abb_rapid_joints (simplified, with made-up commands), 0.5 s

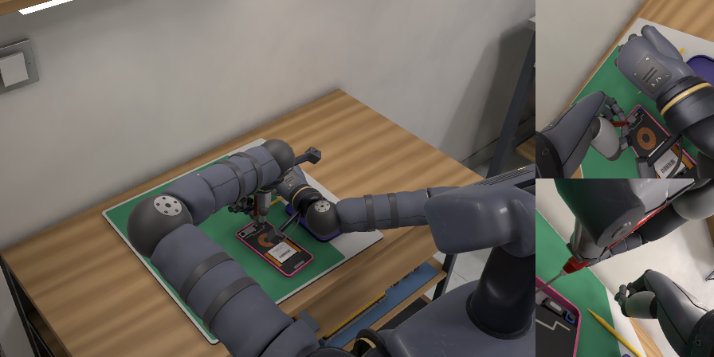R joints 70 13 -92 79 -20 -59 83, 720 29 835, 77 -5 -64, 62 31 73, 0, tips 35 65 102, 21 42 64, 5 40 64, -10 38 59, -22 38 55. L joints 104 25 -111 91 77 -74 76, 590 111 843, -23 7 -97, -96 -17 21, 0, tips 17 -36 106, 18 -57 108, 6 -45 63, -10 -43 56, -22 -42 51. Torso joints 560. Base. Camera -283 470 1796, 69 -31 -66, -39 -92 2
T_ROB_R: MoveAbsJ [69.6,13.5,-91.6,79.2,-19.5,-58.9,83.5], v10, fine, tool0;
T_ROB_R: g_MoveTo 0.0;
T_ROB_R: Set_thumb [34.7,65.1,102.0];
T_ROB_R: Set_index [20.7,41.7,63.9];
T_ROB_R: Set_middle [5.4,40.0,64.2];
T_ROB_R: Set_ring [-9.9,38.0,59.0];
T_ROB_R: Set_little [-22.1,37.8,54.8];
T_ROB_L: MoveAbsJ [104.5,25.3,-111.1,90.5,77.1,-73.7,75.6], v10, fine, tool0;
T_ROB_L: g_MoveTo 0.0;
T_ROB_L: Set_thumb [16.9,-36.2,106.4];
T_ROB_L: Set_index [18.5,-56.9,107.7];
T_ROB_L: Set_middle [5.9,-45.1,62.9];
T_ROB_L: Set_ring [-10.3,-42.8,55.7];
T_ROB_L: Set_little [-22.1,-41.8,51.1];
Set_torso [559.7];
Set_base [0.0,0.0,0.0];

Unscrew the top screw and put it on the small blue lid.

T_ROB_R: MoveAbsJ [69.6,13.4,-91.6,79.0,-19.5,-58.7,83.5], v10, fine, tool0;
T_ROB_R: Set_thumb [34.3,65.5,101.7];
T_ROB_R: Set_index [20.6,41.7,64.5];
T_ROB_R: Set_middle [5.4,39.7,64.3];
T_ROB_R: Set_ring [-9.9,38.0,58.9];
T_ROB_R: Set_little [-21.8,37.4,55.0];
T_ROB_L: MoveAbsJ [104.5,21.7,-112.2,87.2,79.8,-80.1,91.0], v30, fine, tool0;
T_ROB_L: Set_thumb [17.8,-44.3,101.6];
T_ROB_L: Set_index [19.4,-51.0,104.9];
T_ROB_L: Set_middle [6.0,-45.0,63.0];
T_ROB_L: Set_ring [-10.6,-42.1,56.2];
T_ROB_L: Set_little [-21.7,-41.7,51.2];
